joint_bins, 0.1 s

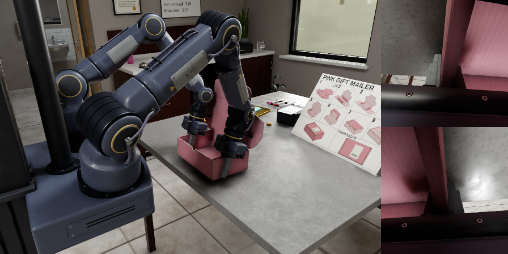R joints -13 63 -8 87 -11 54 20, 438 -106 31, -35 0 -94, -1 -100 0, 9. L joints -11 63 -9 86 -11 56 17, 445 125 32, -36 1 -93, -1 -100 0, 9. Torso joints 578. Base. Camera -94 -783 545, 48 79 -37, 84 -53 -4

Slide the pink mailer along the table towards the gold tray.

129 130 128 122 127 132 126 17 128 131 128 121 129 132 128 18 128 128 128 128
